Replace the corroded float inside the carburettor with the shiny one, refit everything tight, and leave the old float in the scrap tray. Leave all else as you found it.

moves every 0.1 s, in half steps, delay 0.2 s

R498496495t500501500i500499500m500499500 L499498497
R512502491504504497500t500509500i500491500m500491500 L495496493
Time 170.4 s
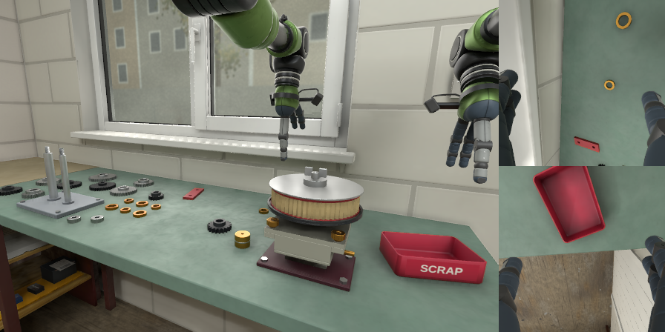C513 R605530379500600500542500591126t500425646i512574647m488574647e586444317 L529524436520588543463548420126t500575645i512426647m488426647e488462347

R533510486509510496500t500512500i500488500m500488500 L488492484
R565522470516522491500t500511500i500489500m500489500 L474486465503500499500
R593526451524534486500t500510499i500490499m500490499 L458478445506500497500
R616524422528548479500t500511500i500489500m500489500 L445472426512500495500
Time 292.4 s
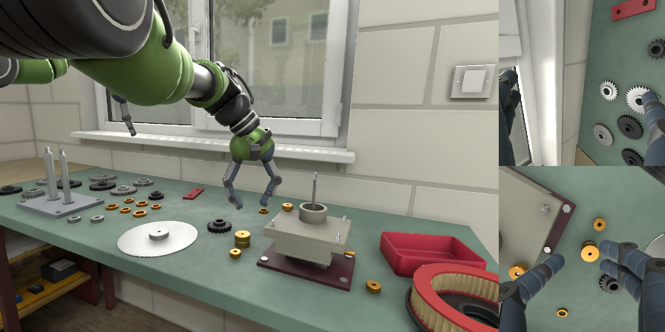C513 R506550390500600500400500491037t500473645i512526647m488526646e467485308 L413511481528572563468569435126t500575645i512426647m488426647e376485380

R570506527498528499500
R541514516
R518512505499508497500
hold
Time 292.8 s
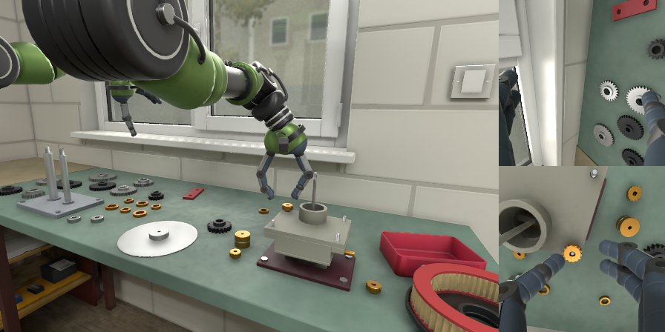C513 R521550397499600500401499510037t500473645i512526647m488526646e470486319 L413512482528572563468569435126t500575645i512426647m488426647e376485380

R501502498
hold
hold
hold
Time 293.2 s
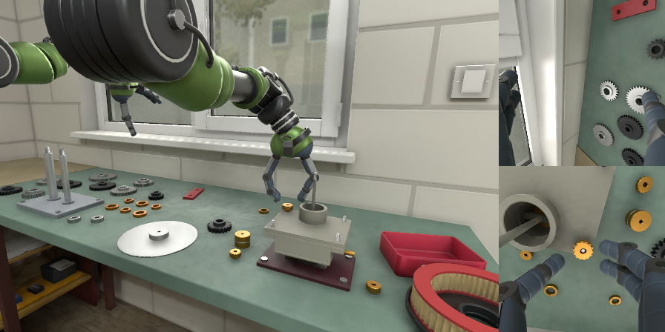C513 R523551397500600500401500514037t500473645i512526647m488526646e471486321 L413511481528572563468569435126t500575645i512426647m488426647e375485380

R500514500t500505500i500495500m500495500
R499528497502500501500
R499532497t500505500i500495500
R499528497t500505500i500495500m500495500
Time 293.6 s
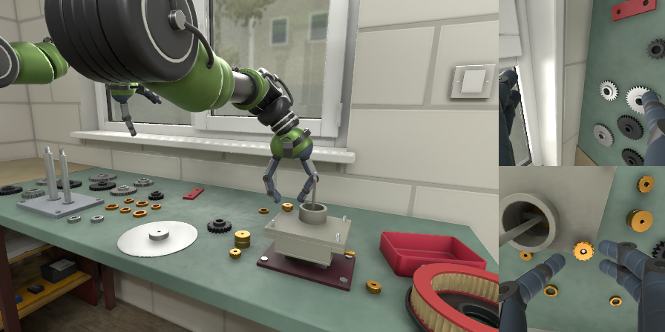C513 R523553398500600500401500514033t500475645i512525647m488525646e471486321 L413511481528572563468569435126t500575645i512426647m488426647e375485380

Rt500505500i500495500m500495500
Rt500505500i500495500
Rt500505500i500495500m500495500
Rt500505500i500495500m500495500
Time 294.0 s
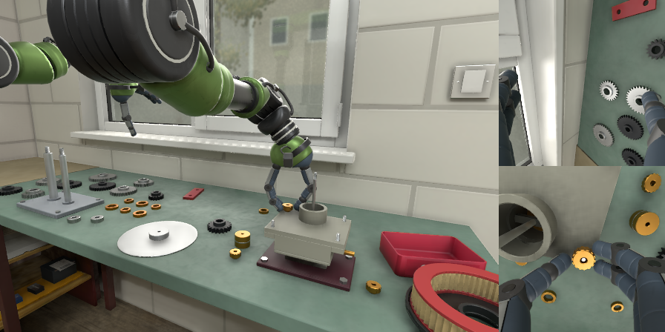C513 R523557398500600500401500514020t500481645i512518647m488518646e471486322 L413511481528572563468569435126t500575645i512426647m488426647e375485380

Rt500499500i500500499
Rt500506498i500495498m500497499
Rt500517492i500487494m500489495
Rt500526487i500479492m500482492
Rt500521490i500483494m500485494
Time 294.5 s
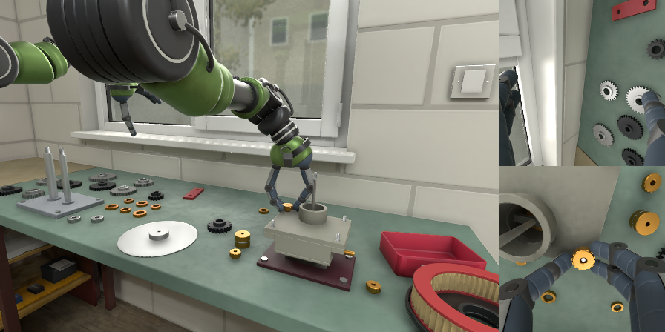C513 R523557398500600500401500514016t500483646i512517646m488516647e471486322 L413511481528572563468569435126t500575645i512426647m488426647e375485380

R498498499500494500500
R499498497500466500500t500519491
R498498495500436500500
R501498494500412500500t500521490i500482493m500485493
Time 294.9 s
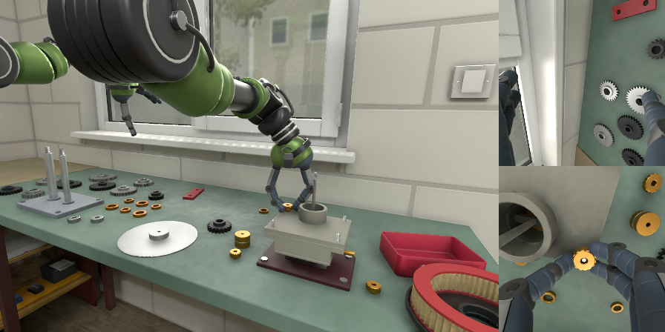C513 R523557398500600500401500512014t500485645i512516646m488515646e471486322 L413511481528572563468569435126t500575645i512426647m488426647e375485380

R500498496501402498500t500523488i500481492m500482492
R500498496501400498500t500526487i500479491m500480491
R502498496502404496500t500527485i500478490m500479490
R502498496502430496500
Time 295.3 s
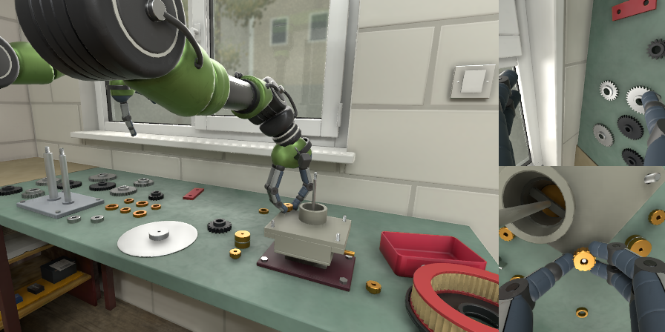C513 R523557398499600500409499458013t500485644i512515646m488515646e468486315 L413512482528572563468569435126t500575645i512426647m488426647e375485380

hold
hold
hold
hold
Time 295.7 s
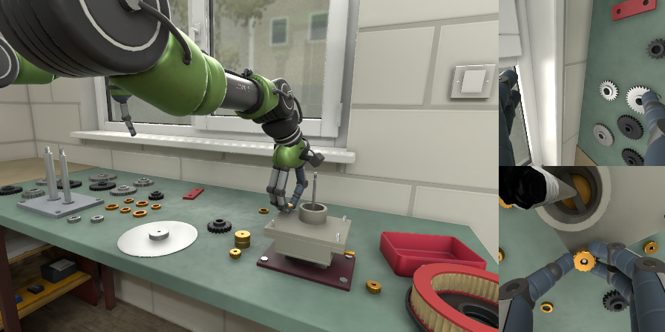C513 R523557398500600500425500433013t500485644i512515646m488515646e466486313 L413511481528572563468569435126t500575645i512426647m488426647e375485380

hold
R501498498500500500500t500514494i500489496m500489496
R496498498t500499500i500499500m500499500
R490498490t500498500i500501500m500501500
R479498484t500498500i500502500m500503500
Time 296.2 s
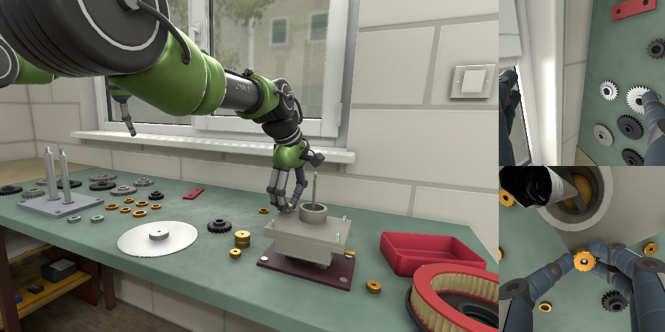C513 R523557398500600500426500433015t500484645i512516646m488515646e466486313 L413511481528572563468569435126t500575645i512426647m488426647e375485380

R465500490t500498500i500504500m500504500
R452500496t500497499i500507500m500507500
R445500488t500499499i500506500m500506500
R448500474m500505500
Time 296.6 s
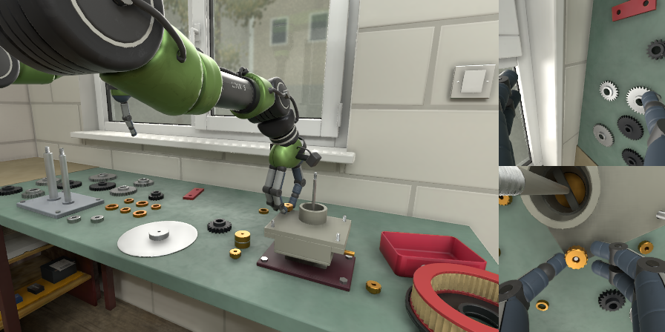C513 R519557397501600501426501433029t500473646i512519646m488519646e465485310 L413511481528572563468569435126t500575645i512426647m488426647e376485380

R467502457
R492502445t500506498i500501500
R520500452t500504499i500501500
R542500461
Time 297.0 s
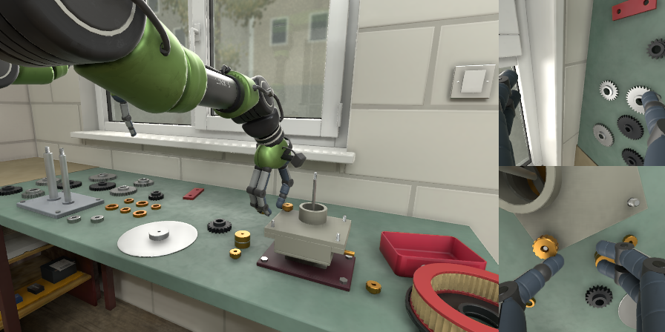C513 R513557393500600501427501432032t500474645i512523646m488524646e463484304 L413512482528572563468569435126t500575645i512426647m488426647e375485380

R550502489
R546502516t500498501
R527500538
R506498551t500494502
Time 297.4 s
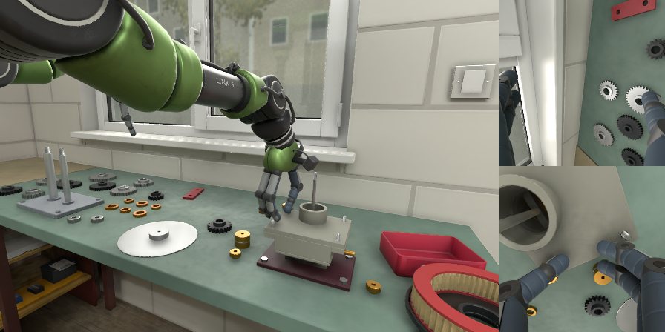C513 R519557389500600500426500433027t500480644i512524646m488524646e461484305 L413511481528572563468569435126t500575645i512426647m488426647e376485380

R478498547t500493502
R454498541t500493502
R441500511
R445500483t500504500
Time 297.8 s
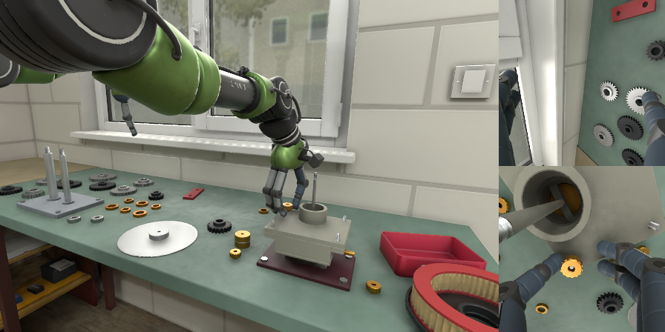C513 R521557395500600501425501433037t500470646i512524646m488524646e464485309 L414511481528572563468569435126t500575645i512426647m488426647e376485380

R466498458t500506499
R492500445t500506499
R519500449t500506499
R542500461
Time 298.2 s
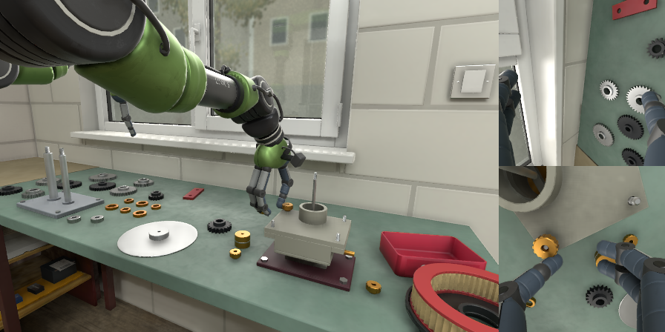C513 R513557394500600501426501433035t500471646i512524646m488524646e464485306 L412512482528572563468569435126t500575645i512426647m488426647e375485380

R549502490
R546502516
R527500538t500497500
R506498551t500494501
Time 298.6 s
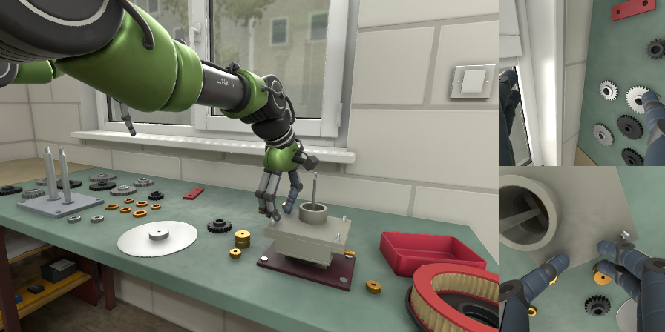C513 R519557389500600500426500433026t500480644i512524646m488524646e461484305 L413511481528572563468569435126t500575645i512426647m488426647e376485380

R478498547t500493501
R454496541t500494501
R442498509
R445498483t500504499
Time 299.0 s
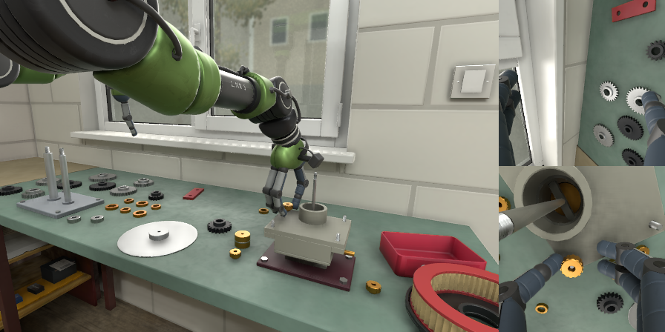C513 R521557395500600501425501433037t500470646i512524646m488524646e464485309 L414511481528572563468569435126t500575645i512426647m488426647e376485380

R466498458t500505499
R490500444t500507499
R519500449
R542500461t500504500
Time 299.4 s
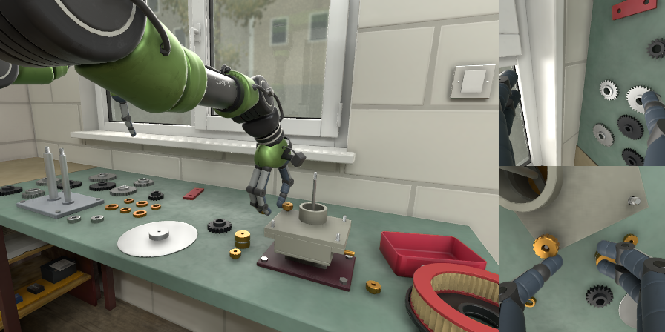C513 R513556394500600501426501433036t500471646i512524646m488524646e464485306 L412512482528572563468569435126t500575645i512426647m488426647e375485380

R550502489
R546502516t500498501
R527500538
R504498550t500494501
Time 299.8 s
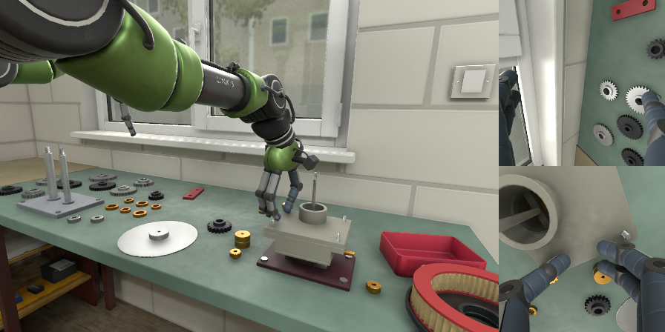C513 R519557388500600500426500433027t500480645i512524646m488524646e461484304 L413511481528572563468569435126t500575645i512426647m488426647e375485380

R477498546t500493501
R453496540t500494501
R442498509
R446498482t500504500
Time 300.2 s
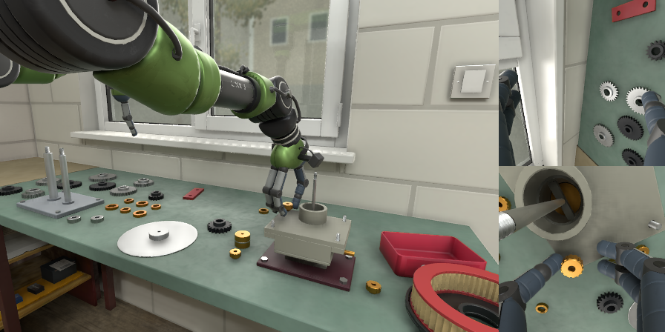C513 R521557395500600501425501433037t500470646i512524646m488524646e464485309 L414511481528572563468569435126t500575645i512426647m488426647e376485380

R466498458t500505499
R490500444t500507499
R519500449t500506499
R541502459t500505499
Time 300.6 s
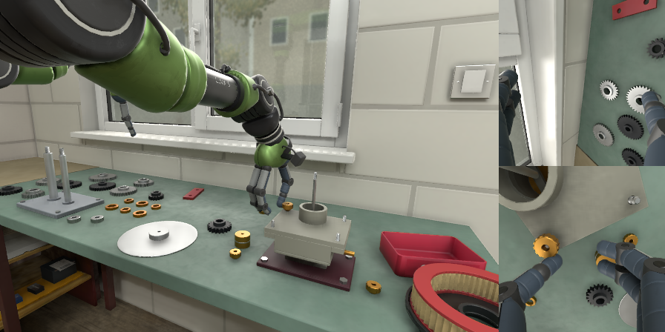C513 R513556394500600501426501432036t500471646i512524646m488524646e464485306 L412512482528572563468569435126t500575645i512426647m488426647e375485380

R550502489
R547502514t500498500
R527498538t500496501
R504498550t500493502
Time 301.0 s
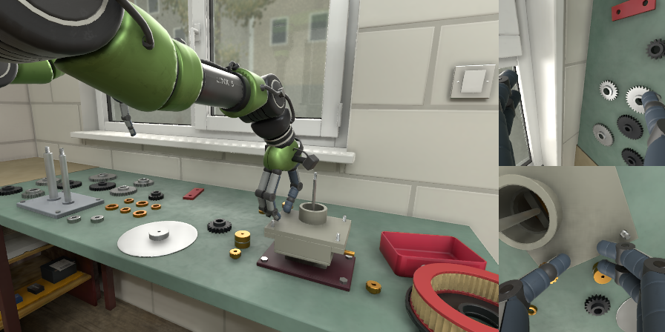C513 R519557388500600500426500433027t500480644i512524646m488524646e461484304 L413511481528572563468569435126t500575645i512426647m488426647e375485380

R477498546t500493502
R453496540t500494501
R442498509t500501500
R446498482t500504499
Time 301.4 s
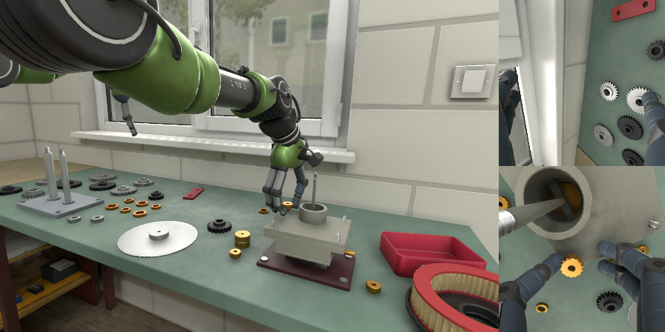C513 R520556396500600500426501433038t500469647i512524646m488524646e465485309 L414511481528572563468569435126t500575645i512426647m488426647e376485380

R466498458t500505499
R492500445t500506499
R519500449t500506499
R541500459t500505499
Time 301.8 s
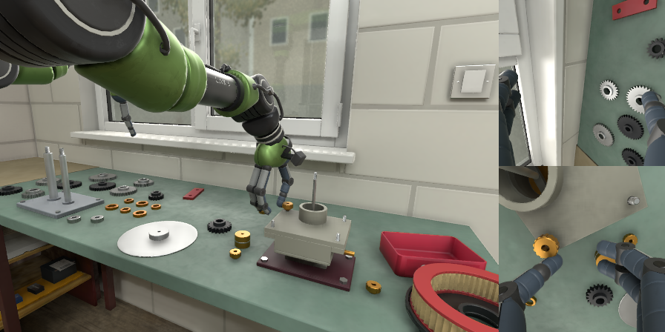C513 R513556394500600501426501433036t500471646i512524646m488524646e464485306 L412512482528572563468569435126t500575645i512426647m488426647e375485380

R551502487
R547502514t500498501
R527500538t500497501
R509498550t500494501
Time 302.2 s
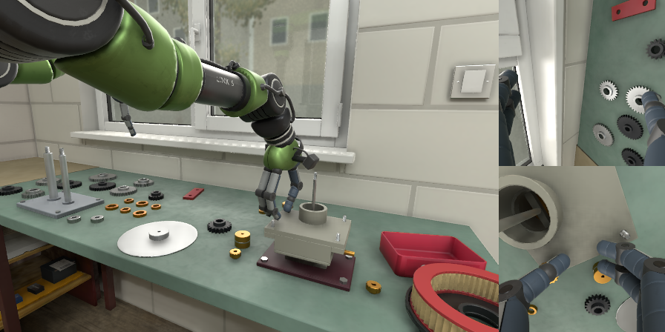C513 R520556389500600500426500433026t500480644i512524646m488524646e461484305 L413511481528572563468569435126t500575645i512426647m488426647e376485380

R504496550t500493501
R506496542t500495501
R505496523
R504496509t500501500
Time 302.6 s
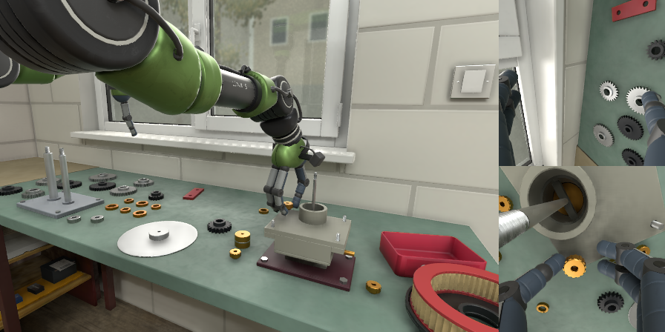C513 R522556396500600500426500433034t500473645i512524646m488524646e465485310 L414511481528572563468569435126t500575645i512426647m488426647e376485380

hold
hold
Rt500501500
hold
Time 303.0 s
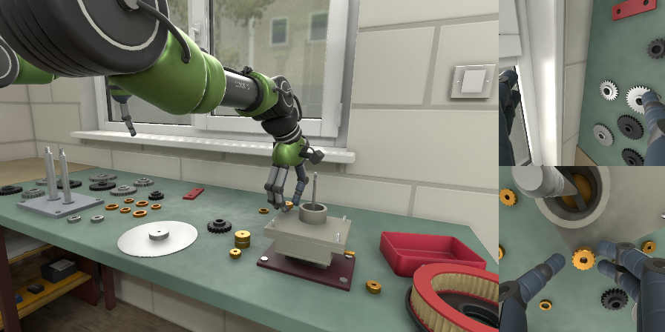C513 R523556398500600500426500433033t500474646i512524646m488524646e466486313 L413511481528572563468569435126t500575645i512426647m488426647e375485380

R494500494
R484500487
R471502486
R459500496
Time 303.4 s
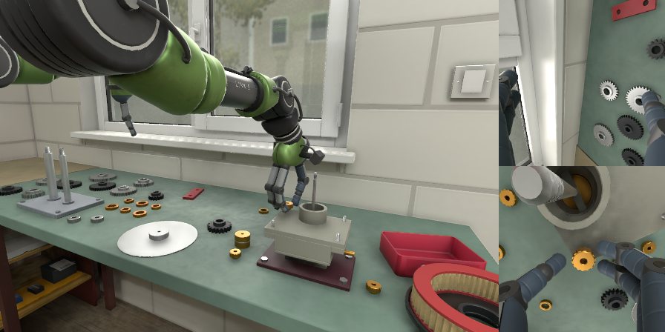C513 R523556398500600500426500433033t500474646i512524646m488524646e466486312 L413511481528572563468569435126t500575645i512426647m488426647e375485380

R452500496
R450500484499500502500t500504499
R462500465t500506499
R480500450t500507498
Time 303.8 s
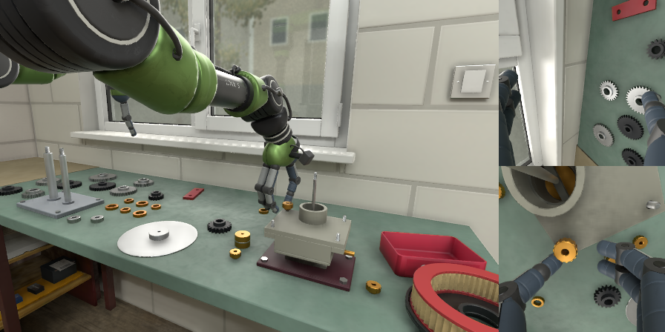C513 R517556397500600501426501433037t500470646i512524646m488524646e465485309 L413511481528572563468569435126t500575645i512426647m488426647e375485380

R505500446t500507498
R532500451t500505499
R549502474
R551502503
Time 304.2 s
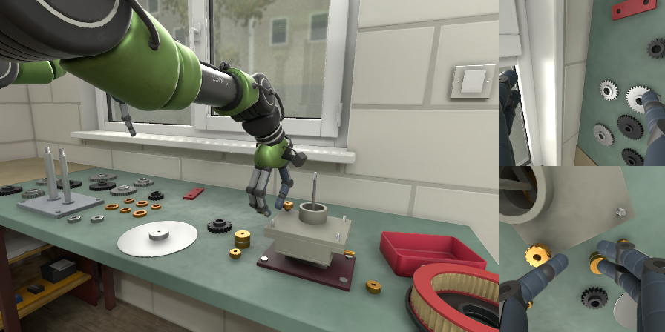C513 R514556389500600500426500432029t500478644i512524646m488524646e461484303 L413511481528572563468569435126t500575645i512426647m488426647e375485380

R537500527t500498501
R516498545t500495501
R506498551t500493502
R507496550t500492502
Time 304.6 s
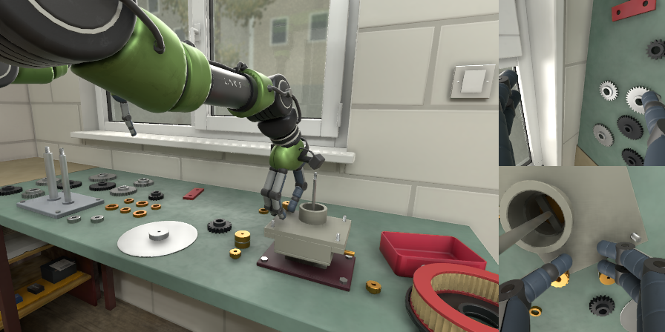C513 R522556391500600499426499433026t500481644i512524646m488524646e463485308 L413511481528572563468569435126t500575645i512426647m488426647e376485380

R506496538t500496501
Rt500499500
R502496505t500501499
Rt500502499
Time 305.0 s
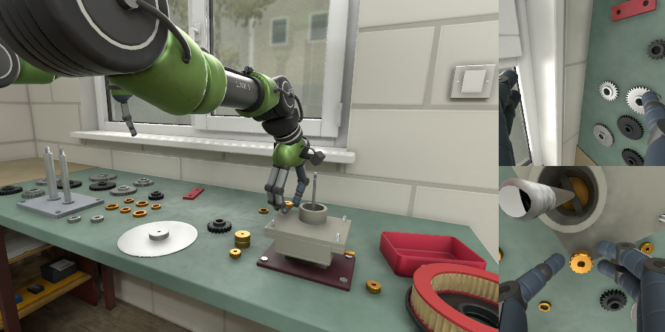C513 R523556398500600500426500433035t500472646i512524646m488524646e466486313 L413512482528572563468569435126t500575645i512426647m488426647e376485380

hold
Rt500501500
hold
hold
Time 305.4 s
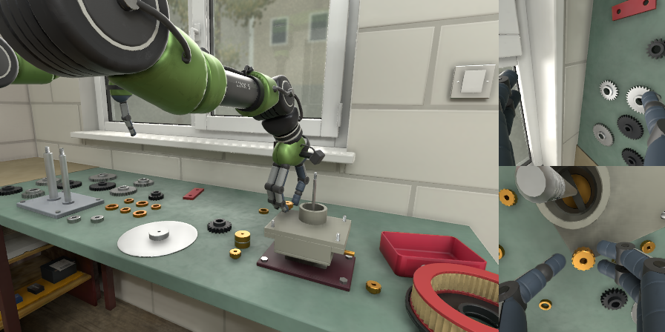C513 R523556398500600500426500433033t500474645i512524646m488524646e466486313 L413511481528572563468569435126t500575645i512426647m488426647e375485380

R498502499500536500500t500505500i500495500m500496500
R498502499500570500500
R501500498501570498500t500505500m500496500
Rt500505500i500495500m500496500
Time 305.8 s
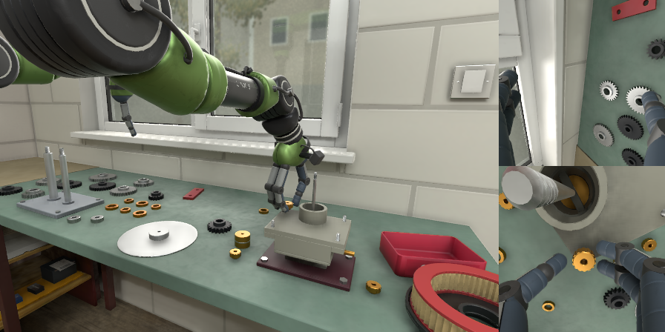C513 R523556398499600500416499445027t500478645i512521647m488522646e467486314 L413511481528572563468569435126t500575645i512426647m488426647e376485380

Rt500505500i500495500m500496500
Rt500505500i500495500m500496500
Rt500505500i500501500m500499500
Rt500502499i500498499
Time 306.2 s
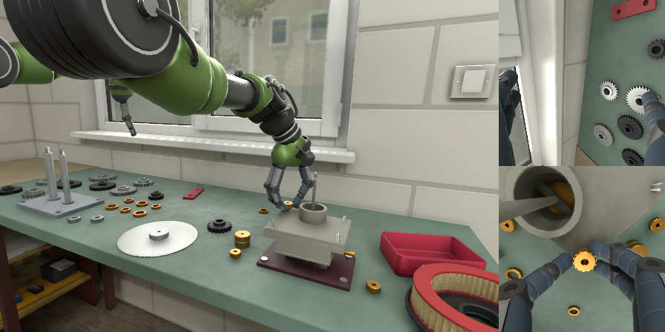C513 R523556398500600500408500462018t500483646i512517647m488518647e468486315 L413511481528572563468569435126t500575645i512426647m488426647e375485380

Rt500505498i500495498m500496499
R498500499500498500500t500508496i500491497m500493497
R498498499500484500500
R498498499500466500500t500508497m500493498
R498496499500456500500t500506498i500493498m500496499
R498494499500458500500
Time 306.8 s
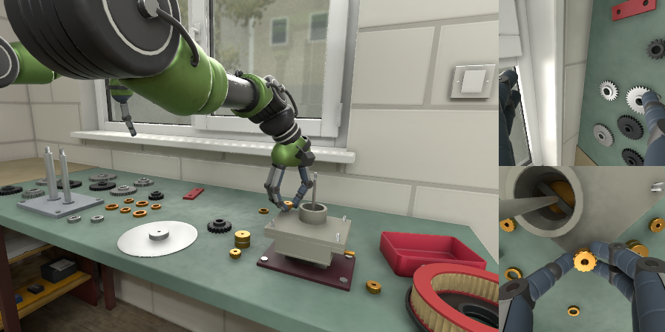C513 R523556398500600500409500458015t500484645i512517646m488517646e468486314 L413511481528572563468569435126t500575645i512426647m488426647e375485380

R499492497500466500500
R498490499501474498500t500507498m500495499
R499486497501480498500t500508497i500492497m500494498
R498484499500482500500t500509496m500493498
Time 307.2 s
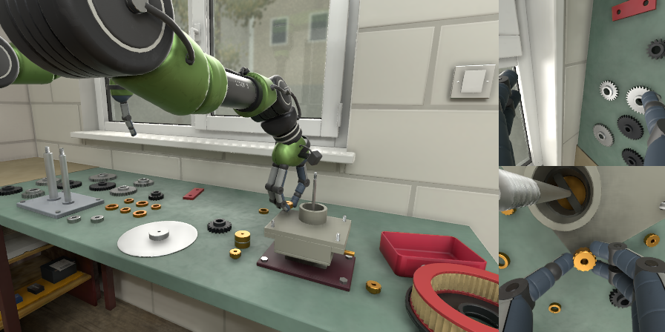C513 R523556398500600500420500440016t500484645i512517647m488517646e467486313 L413511481528572563468569435126t500575645i512426647m488426647e375485380

R498482499502484501500t500510496i500491497
R498482499502484501500
R499482497500486500500
R499488497500486500500t500503500i500494499m500496499
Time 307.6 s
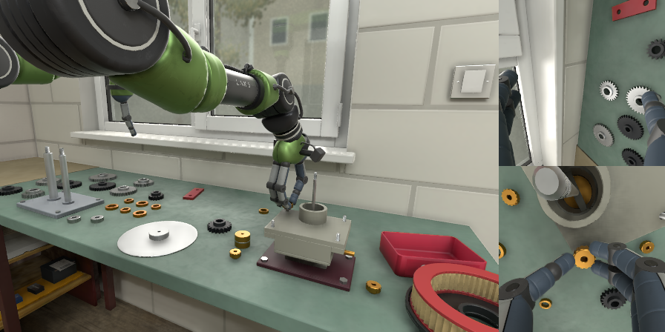C513 R523554398500600500427500431015t500484645i512516646m488517646e466486312 L413511481528572563468569435126t500575645i512426647m488426647e375485380

R501490498t500502499i500495498
Rt500502500i500494498m500496499
Rt500503499i500496499m500496499
Rt500495504i500503503m500502502
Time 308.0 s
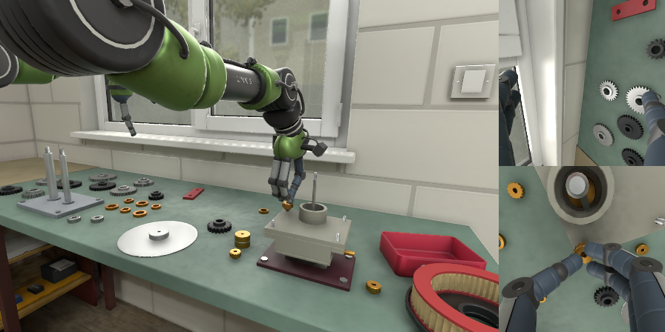C513 R523552398500600501433500426001t500492642i512509645m488511645e465486312 L413511481528572563468569435126t500575645i512426647m488426647e376485380

Rt500497504i500501503m500500502
Rt500498503i500499502m500499502
Ri500499501m500500501
R499498497500504500500t500489500i500511500m500510500
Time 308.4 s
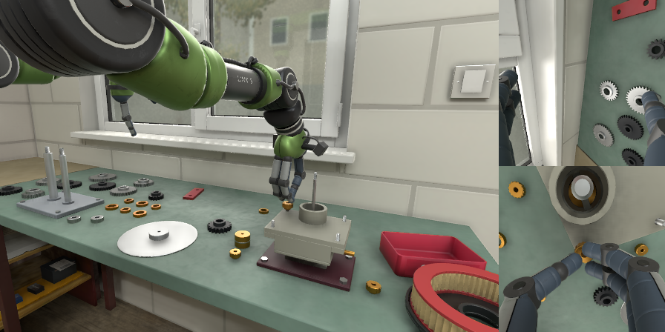C513 R523552398500600500433500425003t500490645i512510646m488511646e465486312 L413511481528572563468569435126t500575645i512426647m488426647e375485380

R499496497500510500500t500482500i500518500m500516500
R499494497500514500500
R498494499500516500500i500510500
R498494499500514500500m500504500
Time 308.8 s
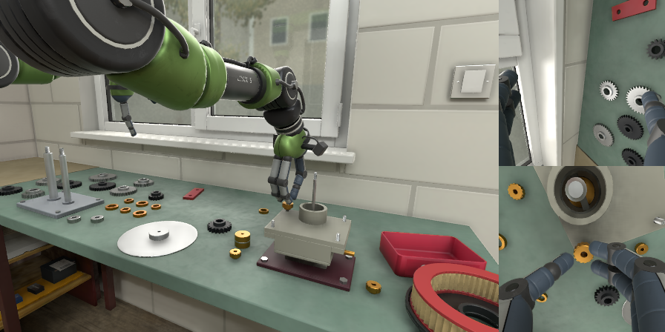C513 R523551398500600500430500428028t500476646i512522647m488522647e465486312 L413511481528572563468569435126t500575645i512426647m488426647e375485380

hold
hold
hold
hold
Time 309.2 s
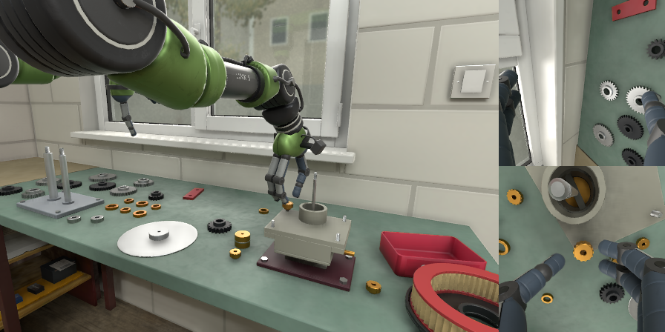C513 R523551398500600500426500433036t500473645i512526647m488526647e466486312 L413511481528572563468569435126t500575645i512426647m488426647e375485380

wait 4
R499500497
R498500495
hold
hold
hold
R498500499
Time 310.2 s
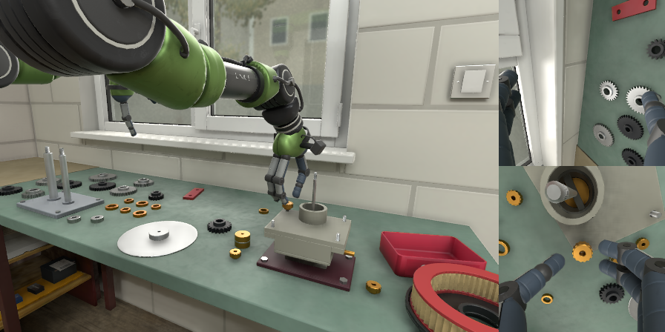C513 R523551397500600500426500433036t500473645i512526647m488526647e466486312 L413511481528572563468569435126t500575645i512426647m488426647e375485380

R498508499
R498518499
R501526498
R501526498
R501518498
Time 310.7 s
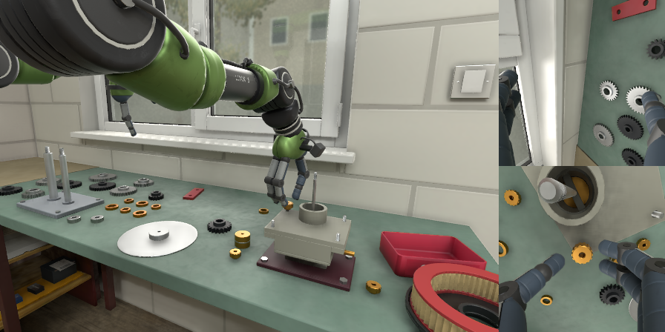C513 R523553397500600500426500433036t500473645i512526647m488526647e466486312 L413511481528572563468569435126t500575645i512426647m488426647e375485380

hold
R498502499
hold
hold
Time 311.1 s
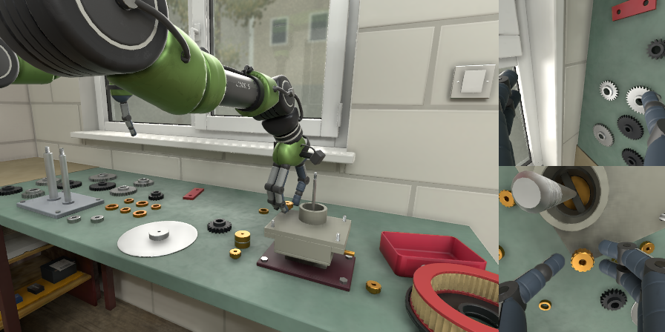C513 R523556397500600500426500433036t500473645i512526647m488526647e466486312 L413511481528572563468569435126t500575645i512426647m488426647e375485380

hold
Rt500502499i500497499m500498499
Rt500506499i500495499m500495499
R494502494t500502500i500498500m500498500
R485502485t500505499i500496499m500496499
R472502485t500498501i500502501m500502501
R459500496
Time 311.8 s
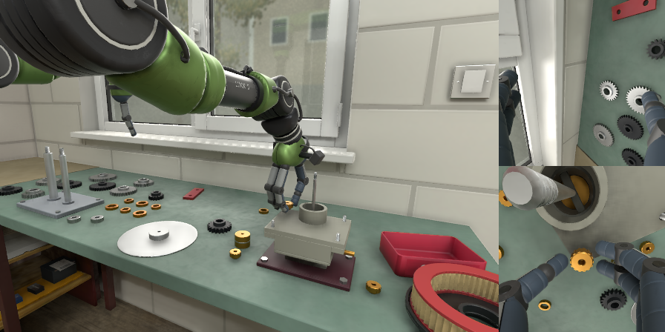C513 R522556397500600500426500433029t500476645i512523646m488523646e465486312 L413511481528572563468569435126t500575645i512426647m488426647e375485380

R450500495
R447502484i500501500m500501500
R458502465t500507499
R479502447t500509498
